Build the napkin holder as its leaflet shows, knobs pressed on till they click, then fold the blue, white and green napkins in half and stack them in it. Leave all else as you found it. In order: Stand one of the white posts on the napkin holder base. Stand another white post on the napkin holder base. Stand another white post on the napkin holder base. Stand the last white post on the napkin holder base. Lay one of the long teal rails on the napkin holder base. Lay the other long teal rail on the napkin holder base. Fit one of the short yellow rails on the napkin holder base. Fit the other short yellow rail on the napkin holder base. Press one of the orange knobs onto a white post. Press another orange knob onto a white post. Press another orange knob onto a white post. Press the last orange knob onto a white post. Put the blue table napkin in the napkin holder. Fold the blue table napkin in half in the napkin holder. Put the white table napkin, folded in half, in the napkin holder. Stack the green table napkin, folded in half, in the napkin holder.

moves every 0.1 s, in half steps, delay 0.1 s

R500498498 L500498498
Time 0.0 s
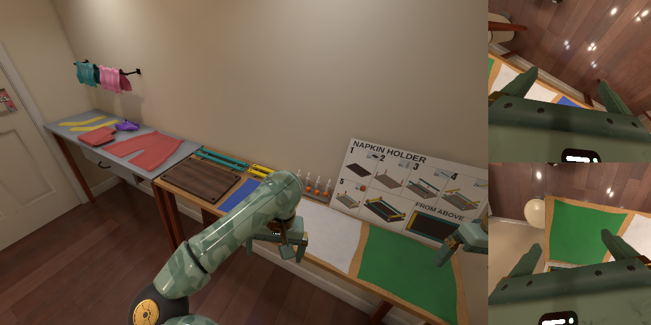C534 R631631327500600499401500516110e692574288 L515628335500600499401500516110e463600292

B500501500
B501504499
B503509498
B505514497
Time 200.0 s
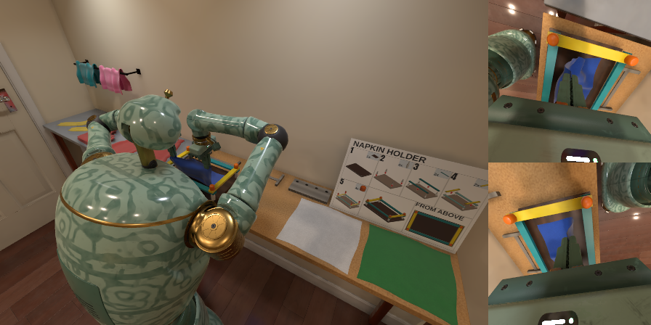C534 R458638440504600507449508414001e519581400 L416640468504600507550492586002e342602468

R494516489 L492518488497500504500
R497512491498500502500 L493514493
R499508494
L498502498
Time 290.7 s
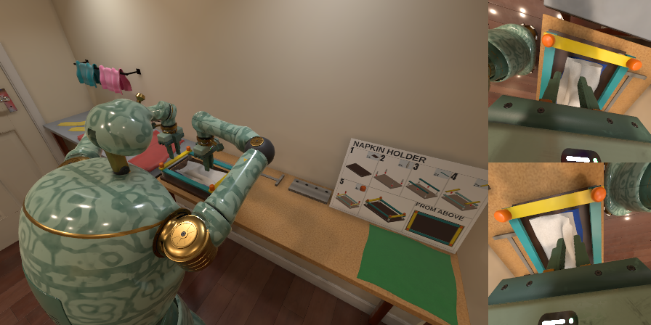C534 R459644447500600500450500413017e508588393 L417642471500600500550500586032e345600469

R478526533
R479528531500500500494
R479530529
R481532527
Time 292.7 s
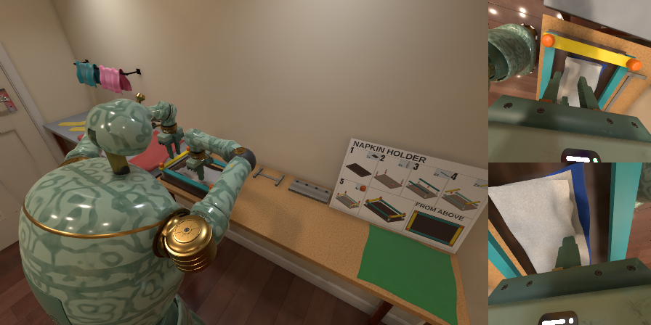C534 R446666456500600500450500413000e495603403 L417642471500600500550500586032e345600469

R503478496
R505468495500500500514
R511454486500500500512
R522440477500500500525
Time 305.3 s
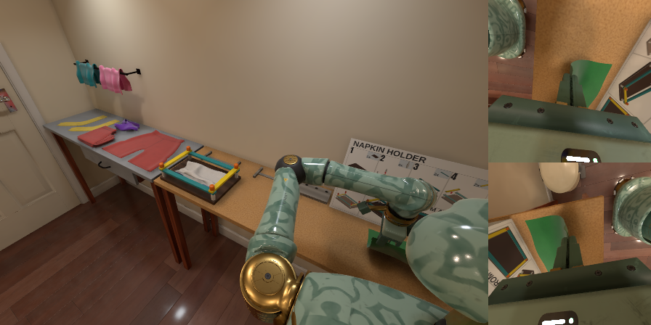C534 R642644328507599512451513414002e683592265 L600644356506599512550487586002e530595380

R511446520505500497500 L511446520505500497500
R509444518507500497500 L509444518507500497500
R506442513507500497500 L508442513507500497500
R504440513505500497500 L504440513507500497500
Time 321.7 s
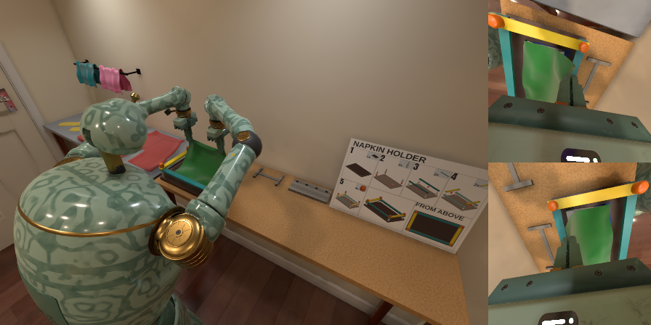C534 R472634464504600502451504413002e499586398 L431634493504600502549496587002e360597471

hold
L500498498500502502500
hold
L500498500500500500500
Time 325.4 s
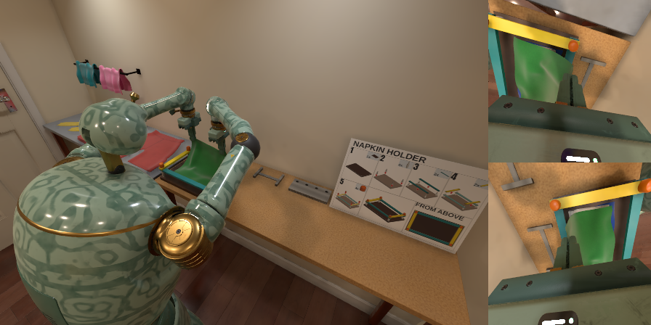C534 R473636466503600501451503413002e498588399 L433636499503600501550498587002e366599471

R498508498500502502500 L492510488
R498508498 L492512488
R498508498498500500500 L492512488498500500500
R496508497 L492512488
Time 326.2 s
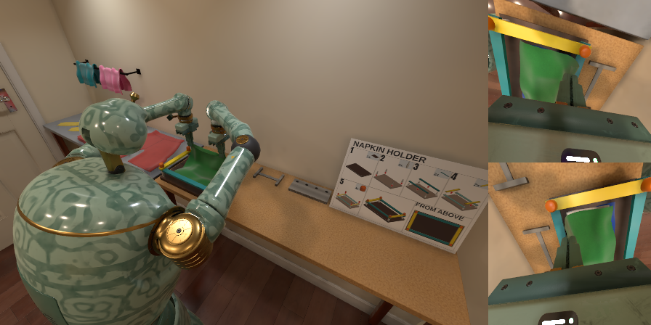C534 R472641466502600499450500413002e498590399 L430642494502600498550500587002e361602472

R498500500
hold
hold
hold
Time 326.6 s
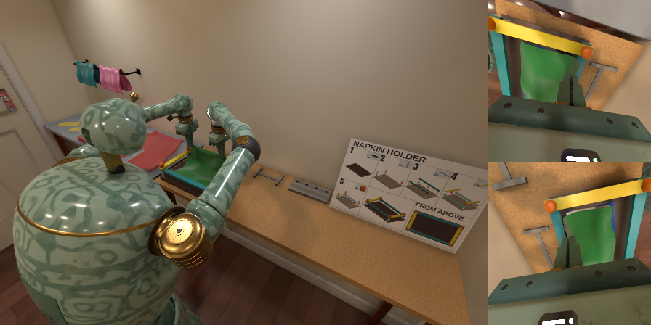C534 R472641466502600499450500413002e498590399 L430642494502600498550501587002e361602472

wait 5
R499504496 L497504495
R497510493 L495510493
R495514491 L494514489502500500500
R494514487 L490514484
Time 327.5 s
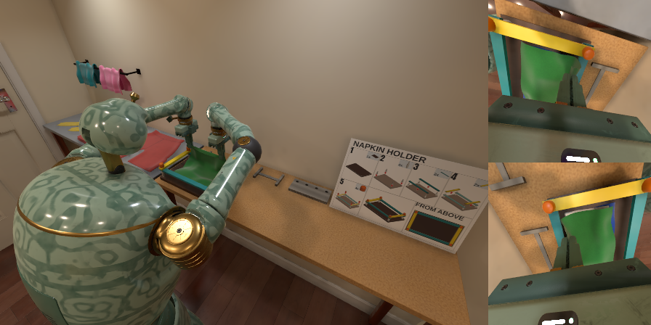C534 R471643465502600499450500413002e499591399 L430644493502600498550501587002e360603472

R493514483502500500500 L489514480
R491514482 L489512478502500500500
R491514482502500500500 L489512480
R489514480502500498500 L489512480502500498500
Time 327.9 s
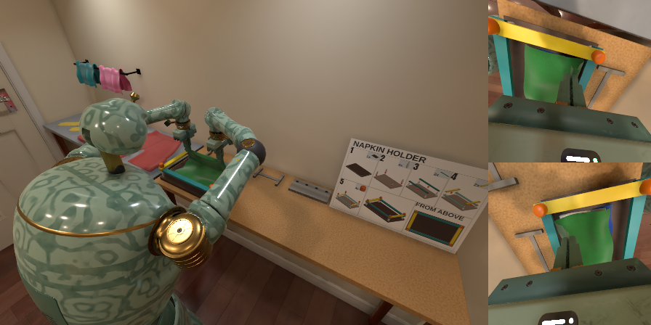C534 R470646462502600500450501413002e502592398 L428647489502600500550499587002e357605472

R489514480502500498500 L488512478502500498500
R491514482502500500500 L488512478502500498500
R491514482502500500500 L489512480502500500500
R491514482504500499500 L489512480502500500500
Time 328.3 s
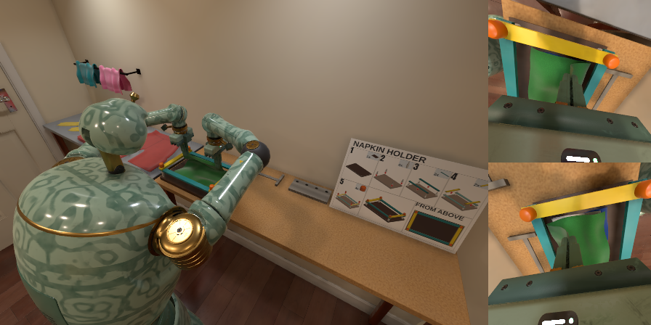C534 R468650458503600502450503413002e505593396 L425650484503600502550496587002e352607472

R491514482 L489512480502500500500
R489514482 L489512480502500500500
R491514482502500500500 L489514480502500500500
R491514482 L489514480
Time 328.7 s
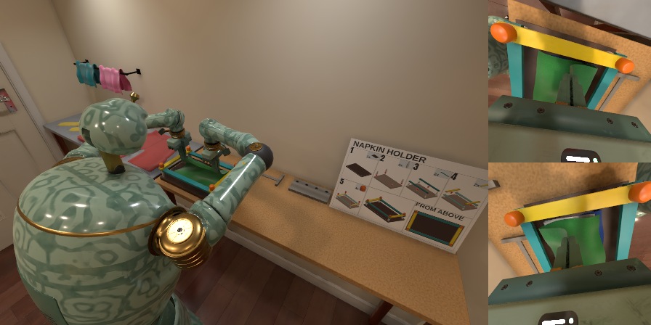C534 R465653454503600505450506413002e508594395 L423653480503600504550495587002e349608471

R491516482 L489512480
R491516482 L489512480502500500500
R492512485 L490510484
R496506489502500500500 L494506489
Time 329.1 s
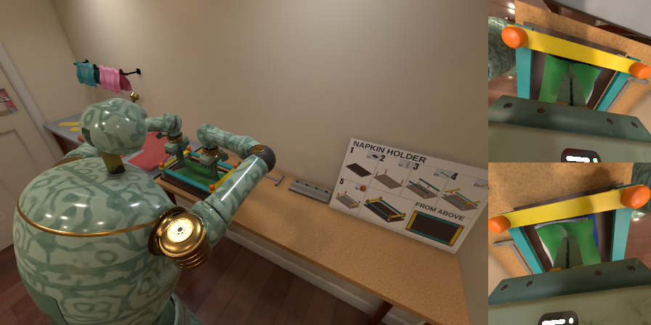C534 R463657450503600505450506413002e510595394 L421656476503600506550494587002e346610471

R497502495 L497502493
R498500498
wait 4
R498500498 L498500498
R499502496 L497502495
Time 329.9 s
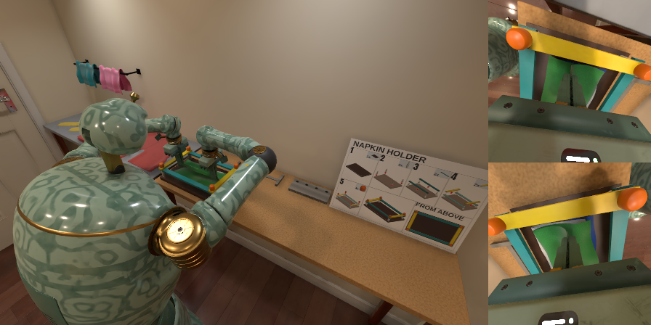C534 R463658449503600506450507413002e510596393 L420657475503600506550494587002e346610471

R497504495 L497504493
R497506495498500500500 L497506493
R495506493 L495506493
R495506493 L495506493498500500500
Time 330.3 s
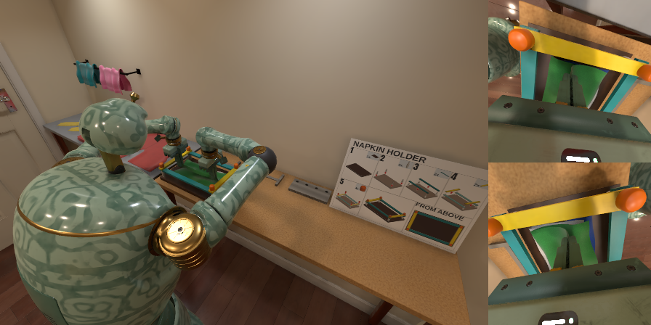C534 R463659449503600505450506413002e510596393 L420658474503600506550494587002e345611471

R497506493500500502500 L495504493
R497506495 L497504493
R497504495 L497504495
R497502495 L497504495500500502500
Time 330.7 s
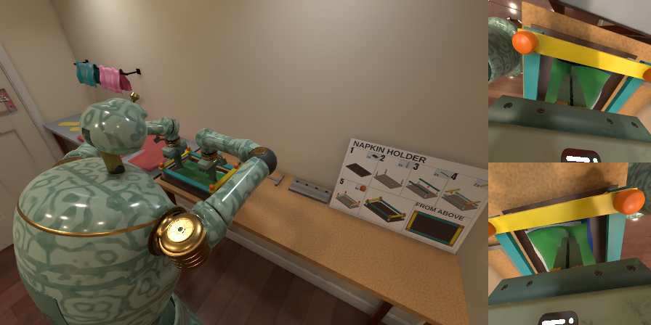C534 R462660448502600505450506413002e511597393 L419659473503600505550494587002e344611470

R498502498498500500500
R500500498
hold
hold
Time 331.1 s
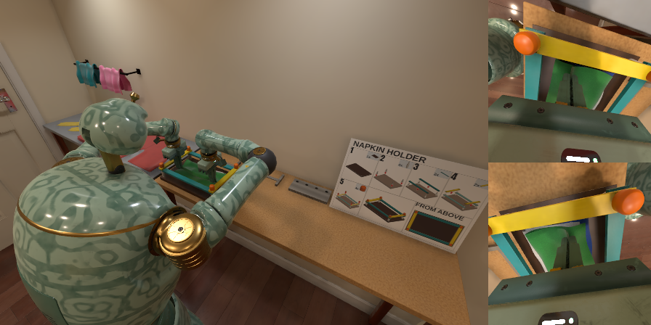C534 R462661447502600504450505413002e510597394 L418660473502600505550495587002e344611470

hold
R497498495500500500514 L496498497500500500514
R495498493500500500515 L495496493500500500515
R495498491 L495496491
R495498491500500500508 L495498491500500500508
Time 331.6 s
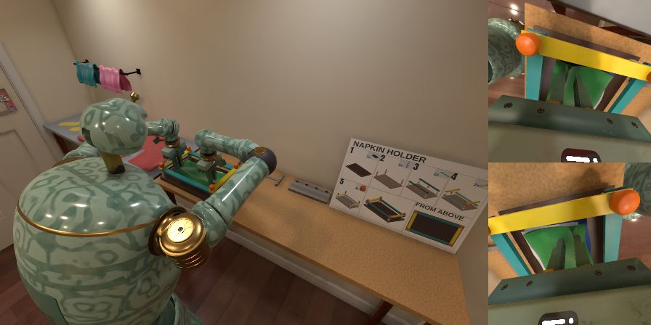C534 R461661446502600504450505413017e511597393 L418660472502600504550495587017e344611470

R495498491 L495500491
R495498491500500500511 L495500491500500500508
R495498491 L495498491
R493498491 L495498491
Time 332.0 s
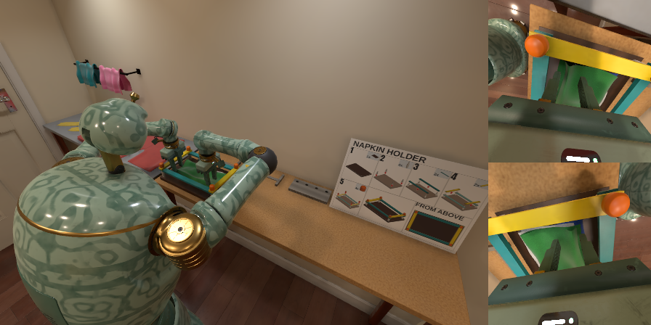C534 R460661445502600504450505413036e511596393 L417660470502600504550495587033e343611470

R495496493 L497496495
R499494496 L498492498
R500488498 L500488498498500500500
R498482498498500502500 L500482498498500502500
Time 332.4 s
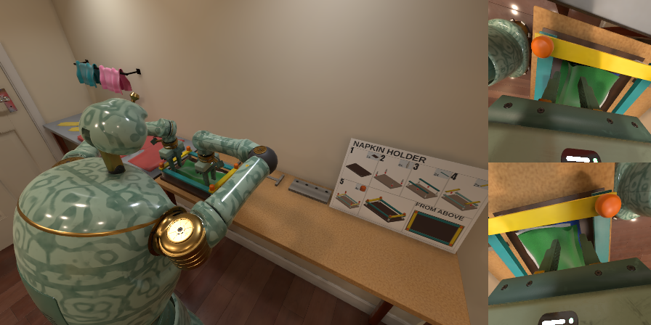C534 R459660443502600504450505413036e511596393 L416659469502600505550495587033e342610470

R498474500 L498476500498500502500
R500468500498500502500 L498470498498500502500
R498462498498500502500 L500462498498500502500
R498458498496500501500 L500456498496500501500
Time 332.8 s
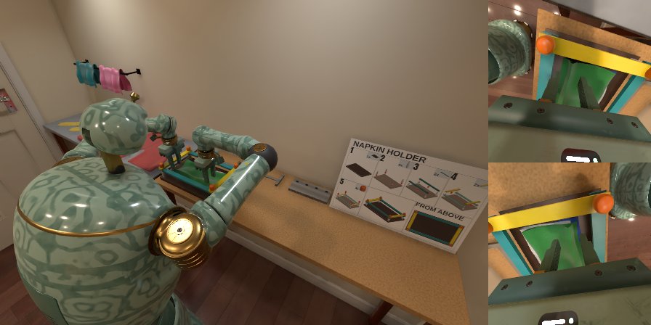C534 R459655444501600503450503413036e511592392 L416654469501600503550497587033e343607470

R500452498496500501500 L500452500496500501500
R500450498498500502500 L498452500498500502500
R500450498 L498454498
R498454498 L500458498
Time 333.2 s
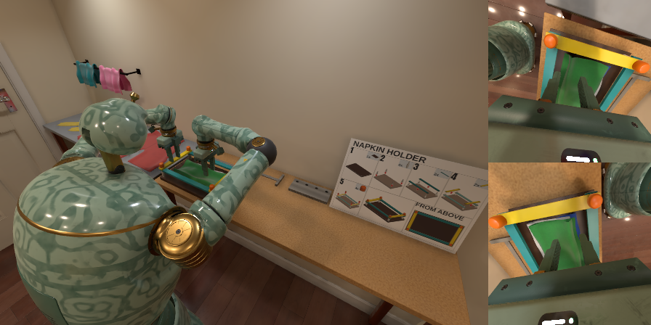C534 R459645443500600500450500413036e509586391 L416644469500600500550500587033e344600470

R498472500 L500474498
R500490500
L500500500
hold
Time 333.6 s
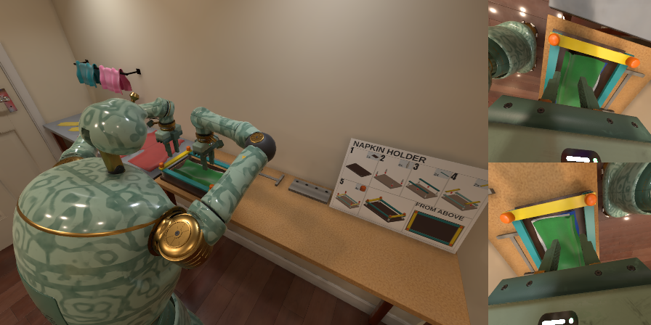C534 R459638443500600500450500413036e508583390 L416638469500600500550500587033e344597469

R498498498500500500509 L498498498500500500510
R501496494 L496496497502500500500
R502492488502500498528 L493492495504500499518
R503484482507500497500 L487484492505500497500
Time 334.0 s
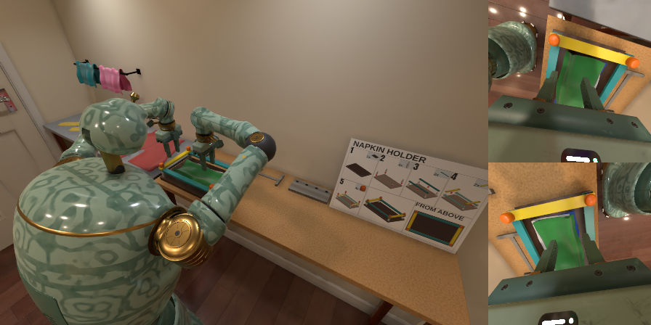C534 R459638443500600500450500413045e509582390 L416638469500600500550500587043e344596469

R504480476509500495518 L484480489507500495520
R506480475507500495500 L484480489509500495500
R506480477507500495519 L484480489507500495519
R504478476507500495500 L483480491507500495500
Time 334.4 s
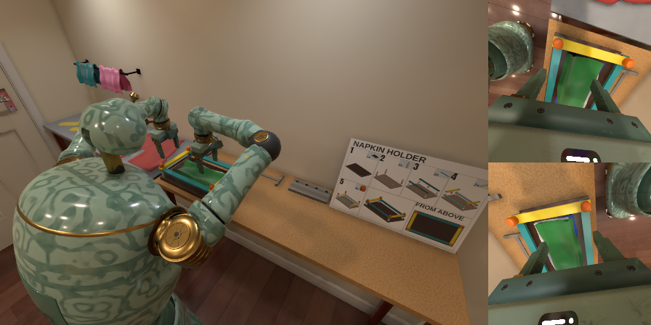C534 R461635438503600506450506414082e511579386 L413634467503600506550493587082e340595468

R502480474507500495509 L484480489507500497509
R504484478507500497500 L487482492507500497500
R504488487504500499500 L491488494
R501494494 L494494497502500500500
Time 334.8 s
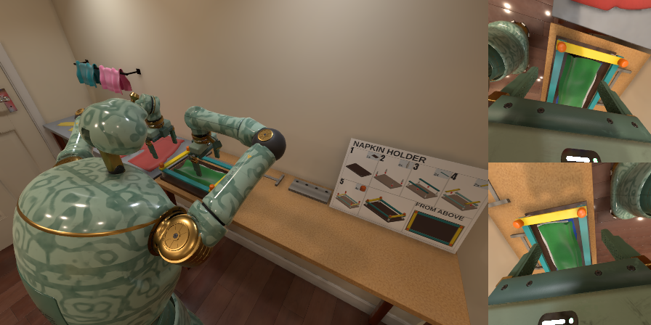C534 R462630434506599512450513414110e514575381 L410630465507599511549487586110e335593466

R500498498
hold
R500498498
B499500500
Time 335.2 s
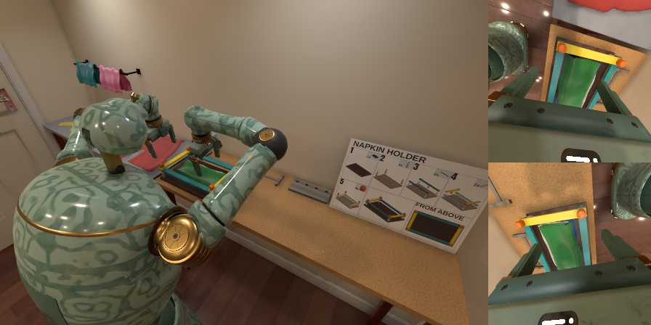C534 R462630433506599512451514414110e514574380 L409629465506599512549486586110e335592466

B492500500
B480500500
B467500499
B455500499
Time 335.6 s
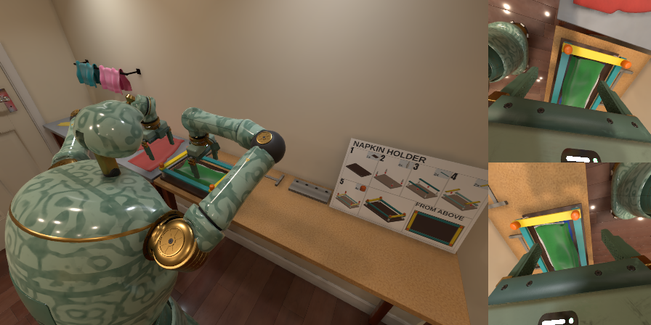C534 R459630428506599512450513414110e512574376 L406630460506599512549487586110e333592462

B447500499
B443499499
B442499499
B446500499
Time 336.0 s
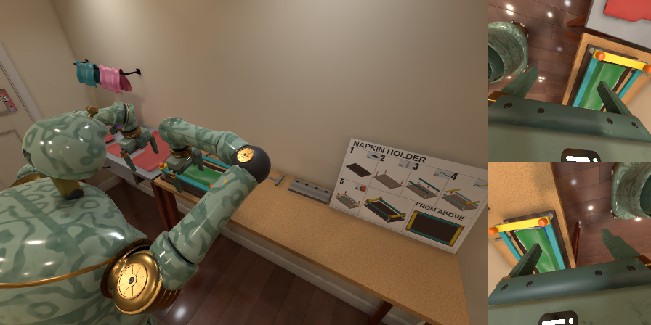C534 R447630407506599512450514414110e501574357 L394629439506599512550487586110e322592443

B453500499
B464500500
B477500500
hold
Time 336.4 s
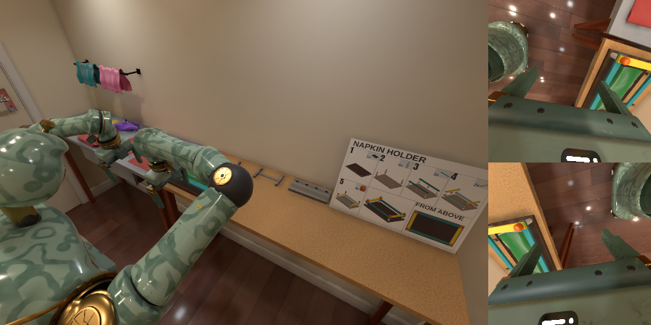C534 R438629390507599512450514414110e490574339 L385629423507599512550486586110e311592425

hold
hold
hold
hold
